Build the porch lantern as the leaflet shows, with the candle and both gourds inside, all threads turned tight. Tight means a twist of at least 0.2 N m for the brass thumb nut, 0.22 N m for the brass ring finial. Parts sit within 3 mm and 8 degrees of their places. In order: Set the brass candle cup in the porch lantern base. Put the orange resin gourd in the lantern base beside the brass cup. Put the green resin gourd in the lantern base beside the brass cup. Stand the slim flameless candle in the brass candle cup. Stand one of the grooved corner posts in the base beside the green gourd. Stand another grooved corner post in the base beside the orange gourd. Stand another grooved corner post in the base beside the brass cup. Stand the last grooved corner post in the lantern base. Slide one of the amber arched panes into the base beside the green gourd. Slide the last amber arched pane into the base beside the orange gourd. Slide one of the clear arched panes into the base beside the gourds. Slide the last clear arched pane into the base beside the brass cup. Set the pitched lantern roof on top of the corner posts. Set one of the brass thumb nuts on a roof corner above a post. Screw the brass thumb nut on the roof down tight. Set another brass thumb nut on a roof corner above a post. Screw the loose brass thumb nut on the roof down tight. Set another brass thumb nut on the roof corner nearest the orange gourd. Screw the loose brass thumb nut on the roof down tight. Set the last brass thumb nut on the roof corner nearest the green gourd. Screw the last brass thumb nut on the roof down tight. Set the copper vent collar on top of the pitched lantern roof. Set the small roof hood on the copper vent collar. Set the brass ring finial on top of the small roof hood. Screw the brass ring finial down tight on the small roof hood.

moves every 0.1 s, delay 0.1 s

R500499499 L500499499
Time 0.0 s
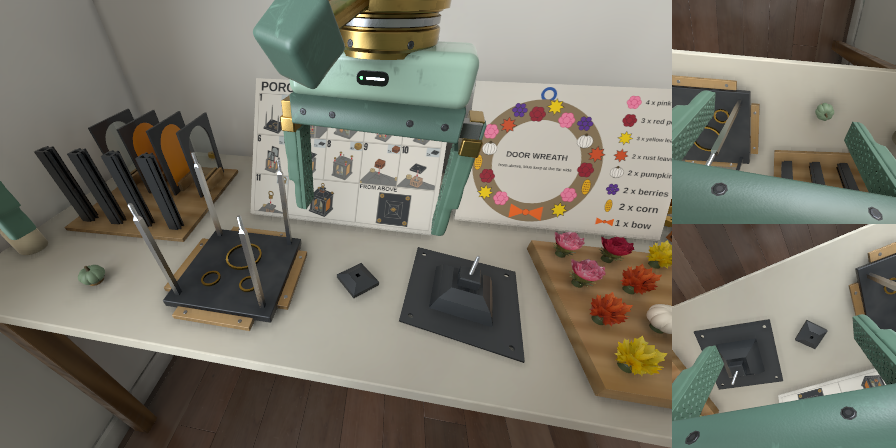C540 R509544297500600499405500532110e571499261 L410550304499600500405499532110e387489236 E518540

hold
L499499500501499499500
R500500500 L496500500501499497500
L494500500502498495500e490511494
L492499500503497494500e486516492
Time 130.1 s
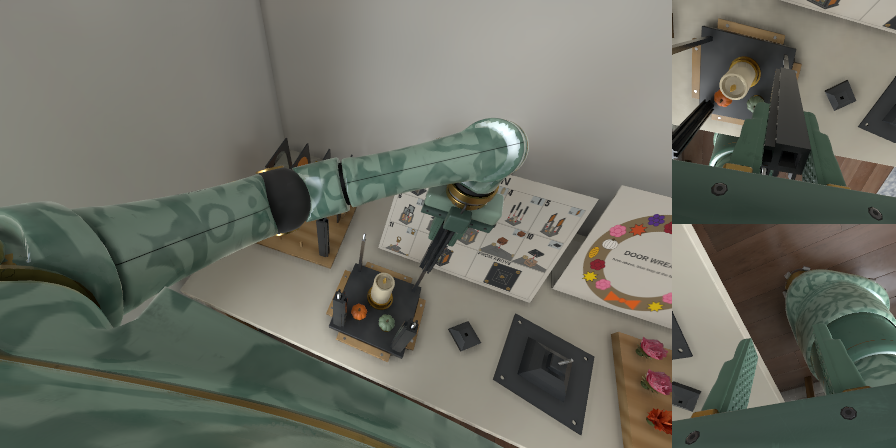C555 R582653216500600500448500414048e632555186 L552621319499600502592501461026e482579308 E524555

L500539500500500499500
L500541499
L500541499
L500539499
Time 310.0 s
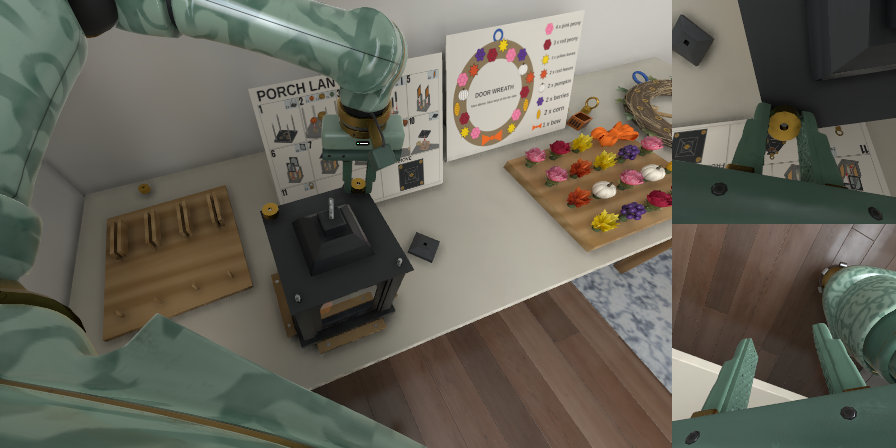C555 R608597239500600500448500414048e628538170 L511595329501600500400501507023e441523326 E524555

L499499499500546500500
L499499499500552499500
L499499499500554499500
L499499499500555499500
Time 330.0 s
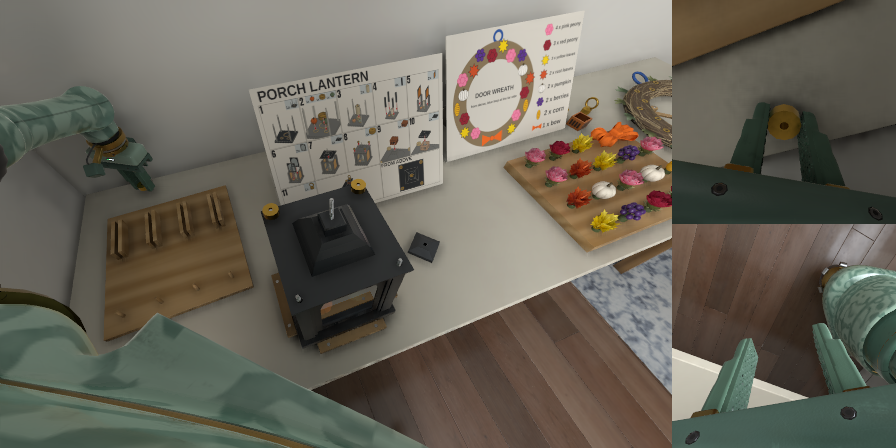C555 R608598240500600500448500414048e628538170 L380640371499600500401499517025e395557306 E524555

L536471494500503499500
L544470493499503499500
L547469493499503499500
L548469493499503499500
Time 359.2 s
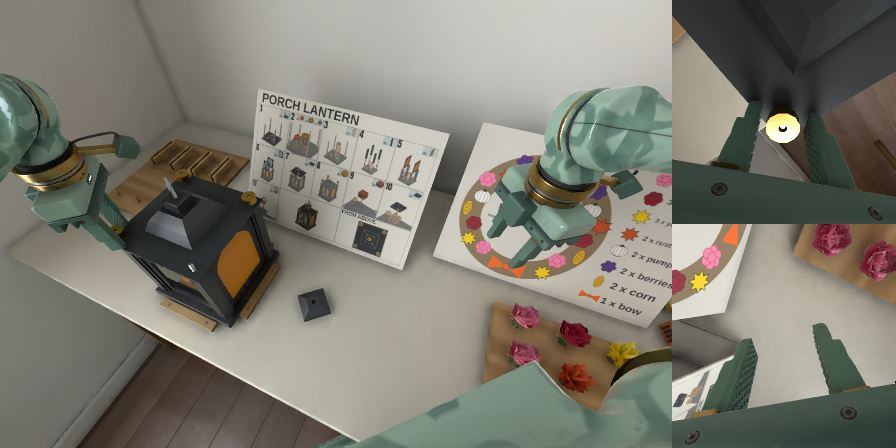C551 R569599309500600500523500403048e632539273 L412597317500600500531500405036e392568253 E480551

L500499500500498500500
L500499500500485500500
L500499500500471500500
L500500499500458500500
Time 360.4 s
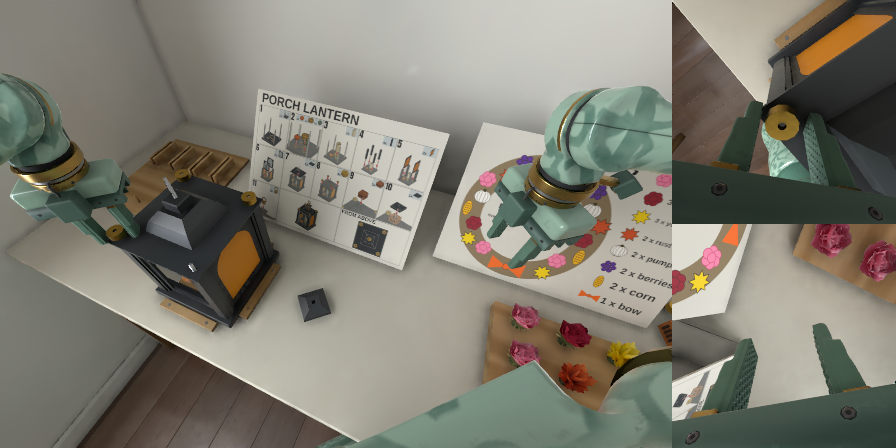C551 R569600309500600500523500403048e632539273 L412597317499600500592501539036e386557251 E480551

L500500499500445500500
L500500499500445500500
L500499500499445500500
L500499500499445500500
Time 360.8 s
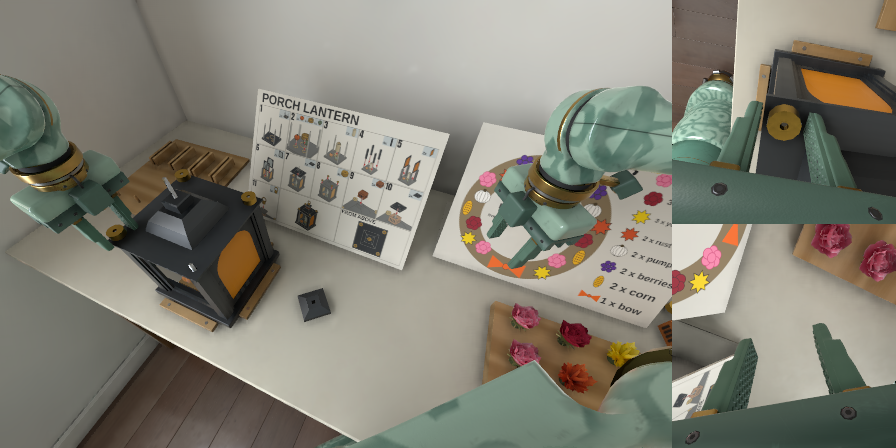C551 R569600309500600500523500403048e632539273 L412598317500600500536500593036e384551251 E480551

L500499500499445500500
L500499499500445500500
L500499499500445500500
L500499500499445500500
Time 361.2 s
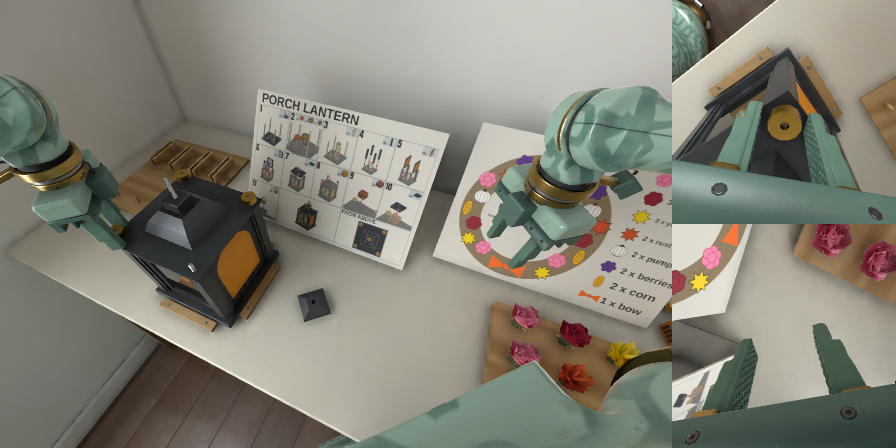C551 R569600309500600500523500403048e632539273 L412597317500600500459500591036e384546251 E480551

L500499500499445500500
L500499500499446500500
L500500499500445500500
L500500499500445500500
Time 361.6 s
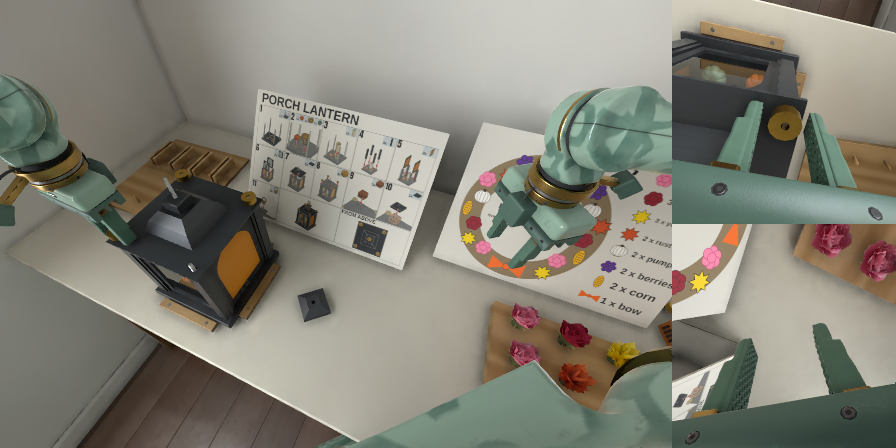C551 R569600309500600500523500403048e632539273 L412597317500600500406500534036e383541251 E480551

L500500499499445500500
L500499500499445500500
L501499500500445500500
L500499500500445500500
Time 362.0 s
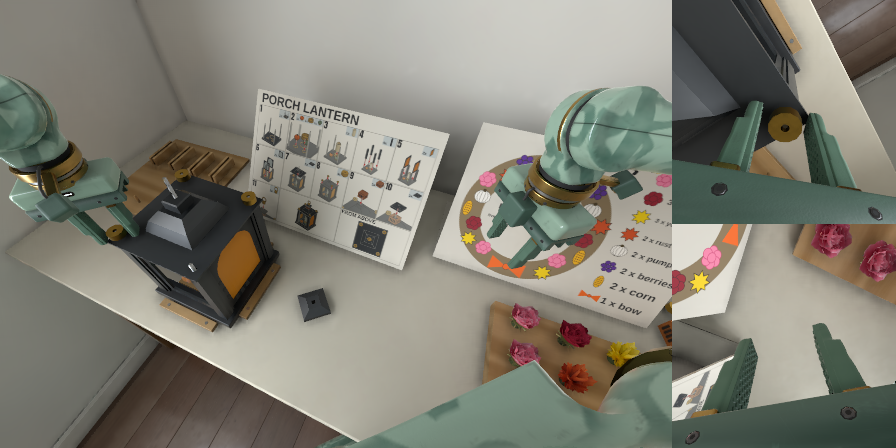C551 R569600309500600500523500403048e632539273 L412598317500600500406500465036e384536251 E480551

L500499500500448500500
L500499500500457500500
L500499499500470500500
L500499499500484500500
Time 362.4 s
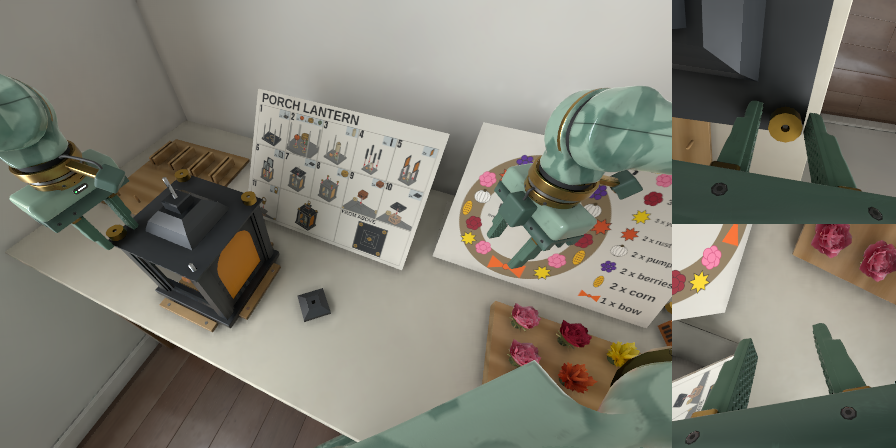C551 R569600309500600500523500403048e632539273 L412597317500600501459501409036e384531252 E480551

hold
hold
hold
L500500500500500500483
hold
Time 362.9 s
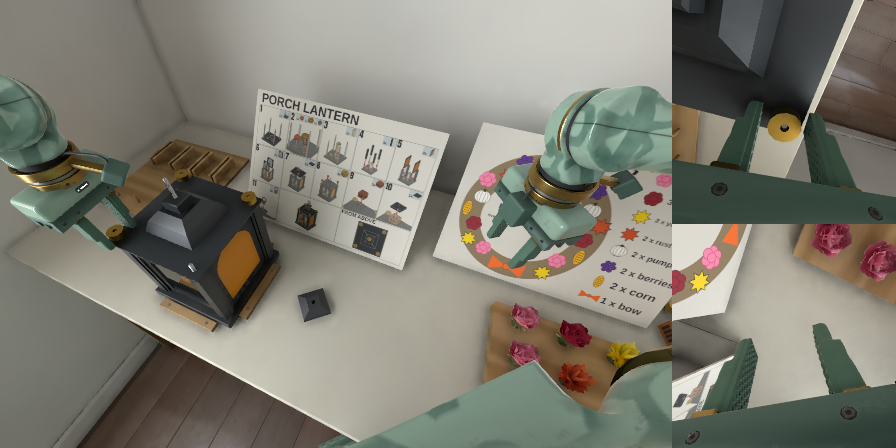C551 R569600309500600500523500403048e632539273 L412597317500600501467501406036e384530251 E480551

L500499499
hold
L501499500500508500500
L501499500500522500494
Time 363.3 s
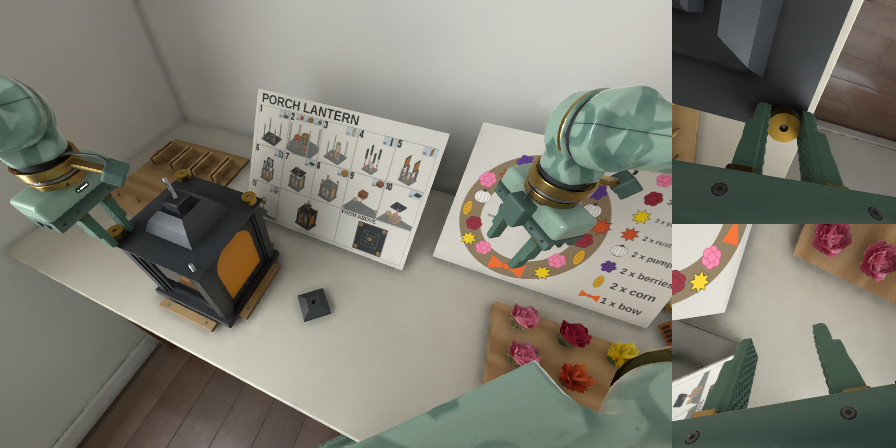C551 R569600309500600500523500403048e632539273 L412597317500600500467500406024e384530251 E480551

L501499500500537500500
L501499500500547500500
L501499500500553499500
L501499500501555499500
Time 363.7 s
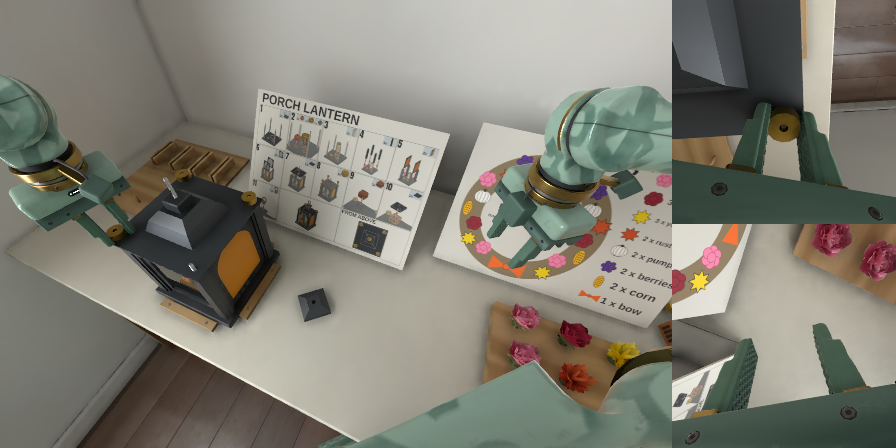C551 R569599309500600500523500403048e632539273 L412597317500600500428500431023e384534251 E480551

L501499500501556499500
L501499500501555499500
L501499500501556499500
L502499500501555499500
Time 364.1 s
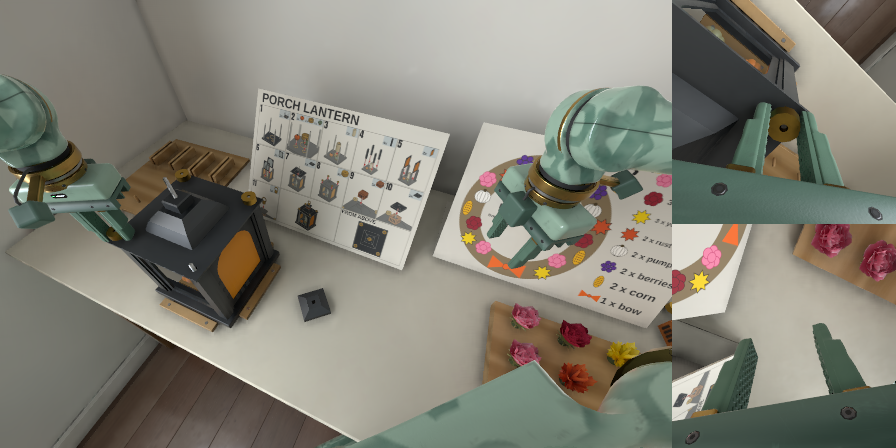C551 R569599309500600500523500403048e632539273 L412597317500600500400500493023e383539251 E480551

L502499500501556499500
L502499500501555499500
L502499500501555499500
L502499500501556499500
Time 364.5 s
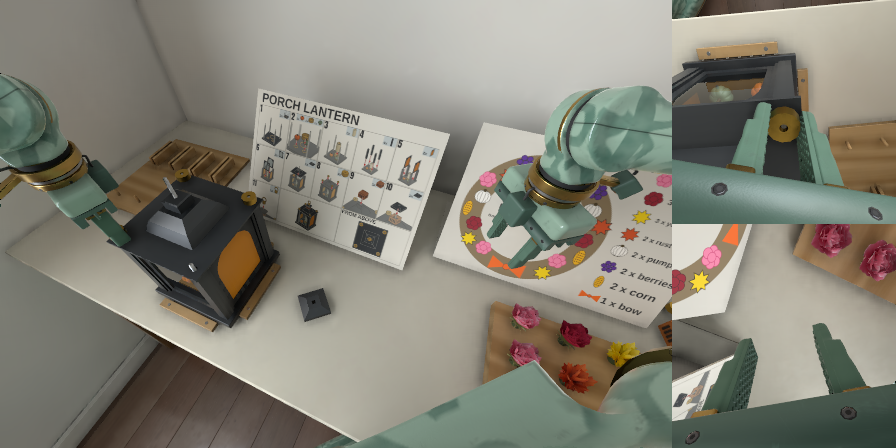C551 R569599309500600500523500403048e632539273 L412597317500600499432500574023e384544251 E480551

L502499500501556499500
L502499500501556499500
L502499499501556499500
L502499499501555499500
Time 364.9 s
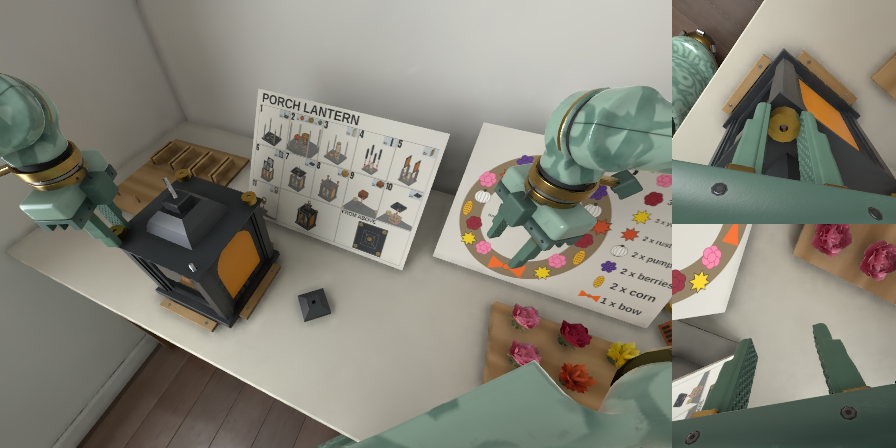C551 R569599309500600500523500403048e632539273 L412597317500600499506501600023e384549251 E480551

L502499499501555499500
L502499499501556499500
L502500499501557499500
L502500499501556499500
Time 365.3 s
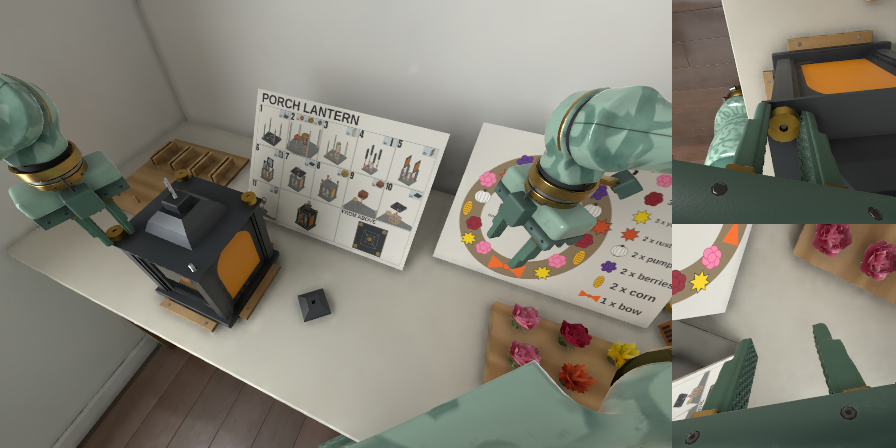C551 R569600309500600500523500403048e632539273 L412597317500600500575501566023e385554251 E480551

L502500499501556499500e505517500
L502500499501555499500
L502500499501556499500
L502500499501556499500
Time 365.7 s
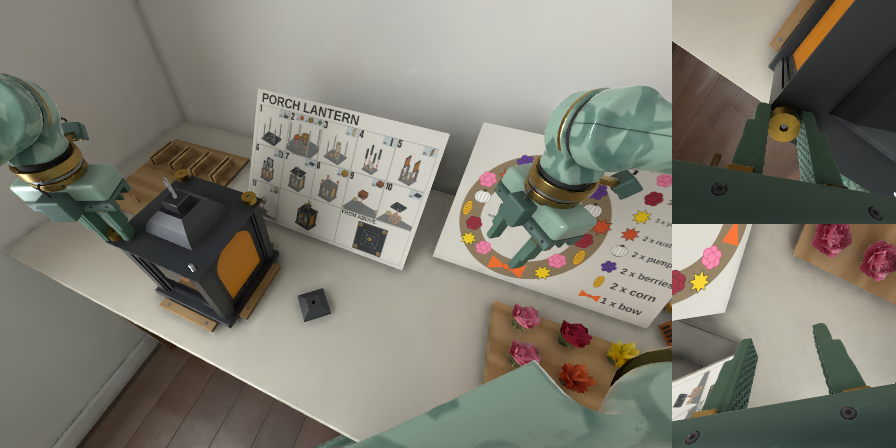C551 R569600309500600500523500403048e632539273 L412597317499600500600501502023e387559251 E480551

L502500498501556499500
L502500498501556499500e508517501
L501500498500549499500
L501500499500537499500
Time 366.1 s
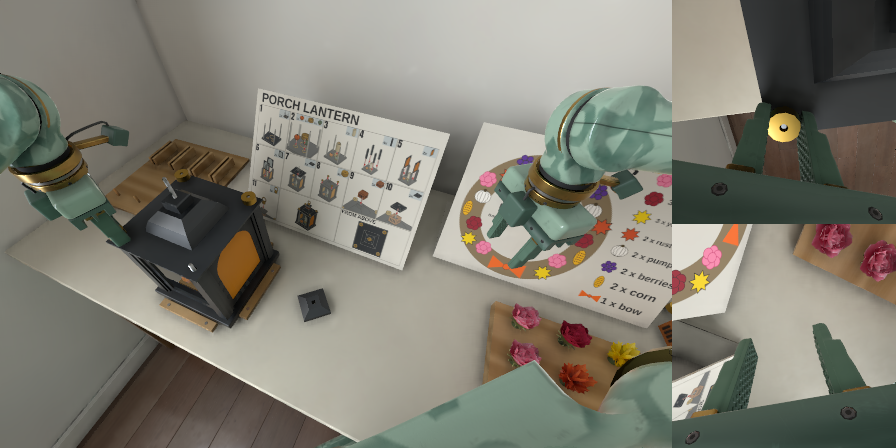C551 R569600309500600500523500403048e632539273 L412597317499600500571501429023e390565252 E480551

L501500499500523499513
hold
hold
hold
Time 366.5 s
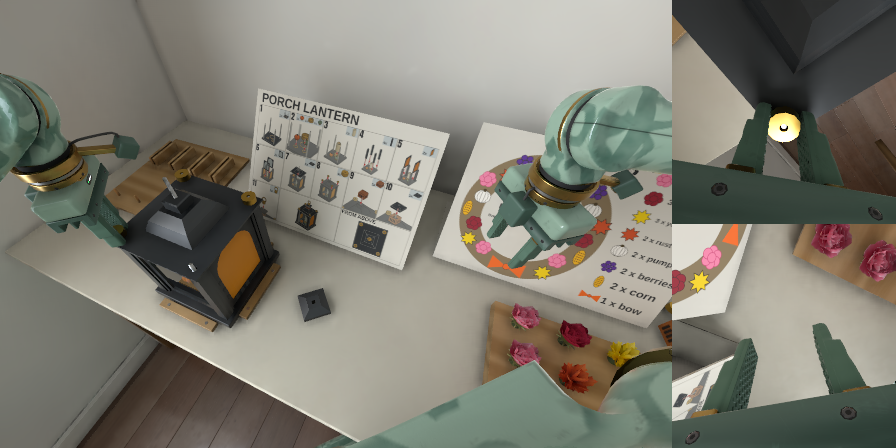C551 R569599309500600500523500403048e632539273 L412597317500600500531500405023e391568252 E480551

hold
hold
L500499499500493500500
L500499499500479500500
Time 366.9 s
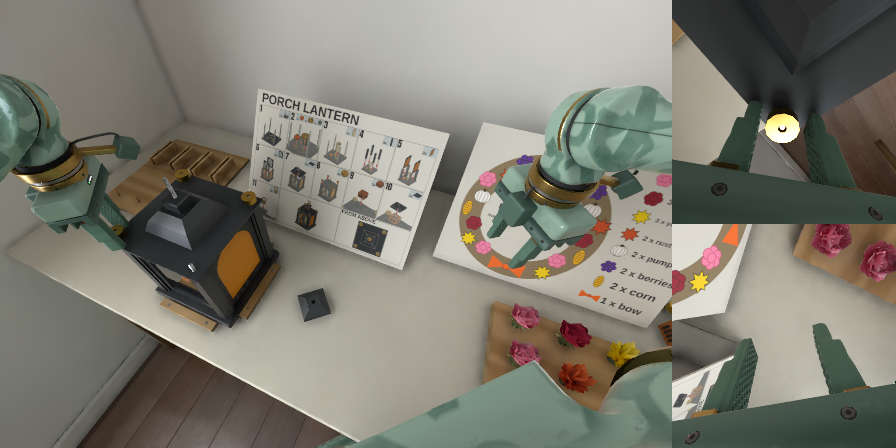C551 R569599309500600500523500403048e632539273 L412598317500600500531500405036e391568252 E480551

L500499500500465500500
L500499500500454500500
L500500500499448500500e494489499
L500499500499446500500
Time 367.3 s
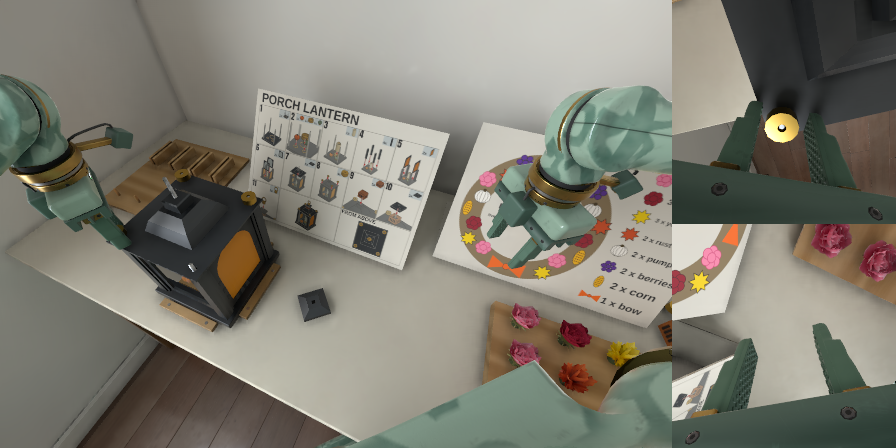C551 R569599309500600500523500403048e632539273 L412598317500600500570500428036e389564252 E480551

L500499500499445501500
L500499499500446501500
L500500499500445500500
L500499499500445500500
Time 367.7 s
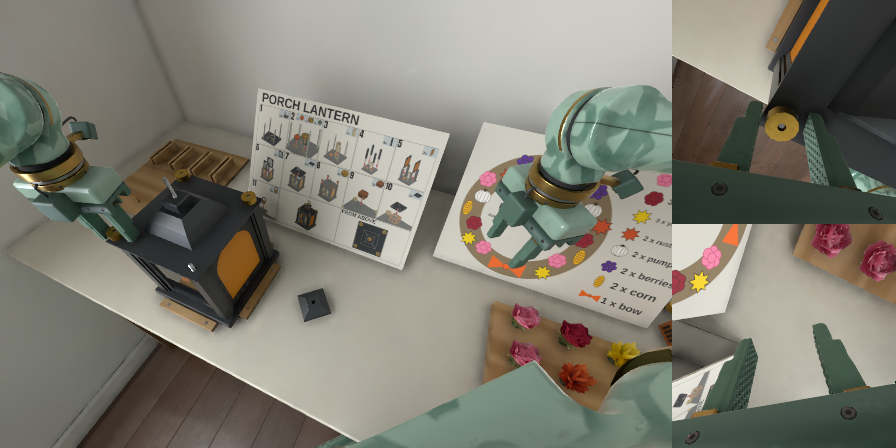C551 R569599309500600500523500403048e632539273 L412597317499600500600501498036e387559251 E480551

L500499500499446500500
L500499500499445500500
L500499500500446500500
L500499499500446501500
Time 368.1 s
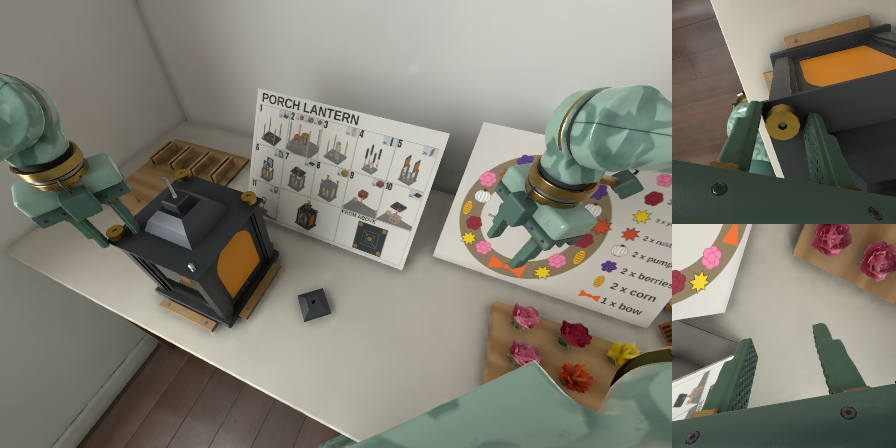C551 R569599309500600500523500403048e632539273 L412597317500600500578500563036e385553251 E480551

L500500499499446500500e499491500
L500500500499446500500
L500499500499445500500
L500499499500445500500
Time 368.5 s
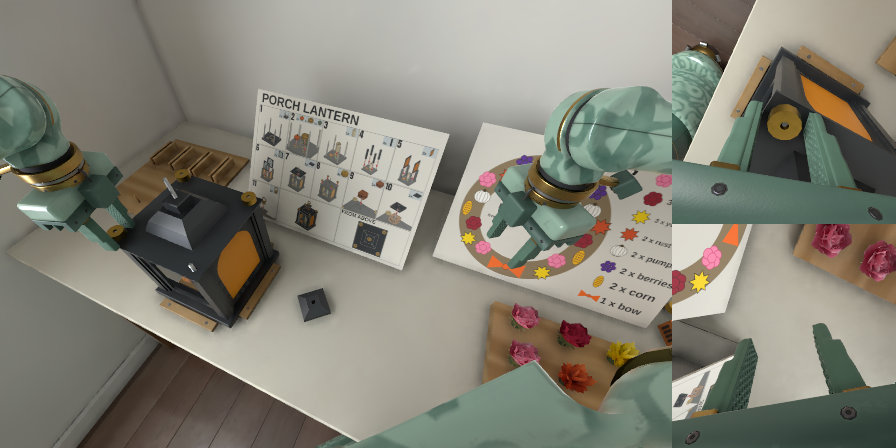C551 R569600309500600500523500403048e632539273 L412598317500600499501501600036e384549251 E480551

L500499499500446500500
L500499500499446500500
L500499500499446500500
L500499500500446500500
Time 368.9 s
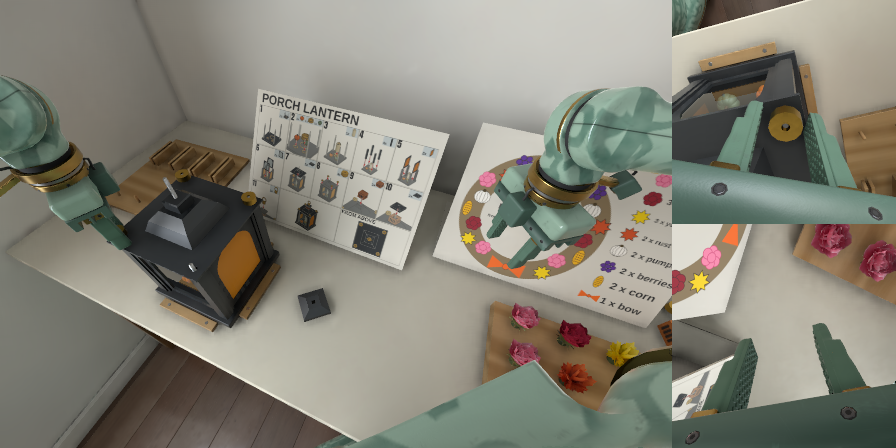C551 R569600309500600500523500403048e632540273 L412598317500600500429500570036e383544251 E480551

L500500499500446500500
L500500499499445500500
L500499500499446500500
L500499500500446500500
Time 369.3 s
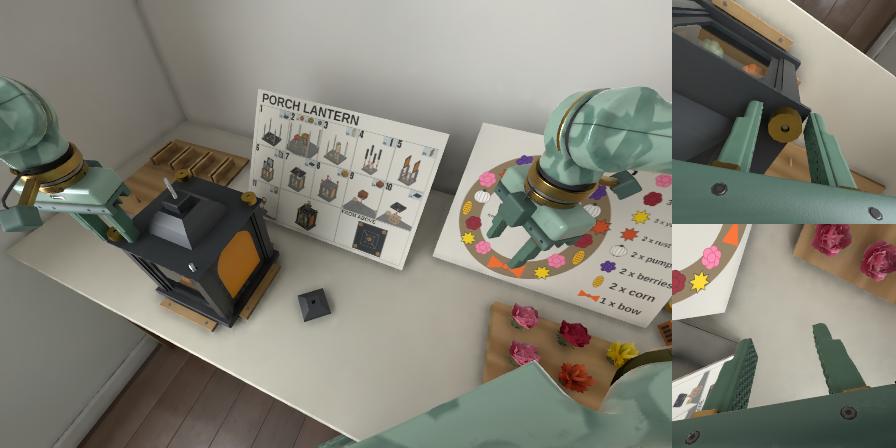C551 R569600309500600500523500403048e632539273 L412598317500600500400500509036e383539251 E480551

L500499499500445500500
L500499499499446500500
L500499500499453500500
L500500500500463500500
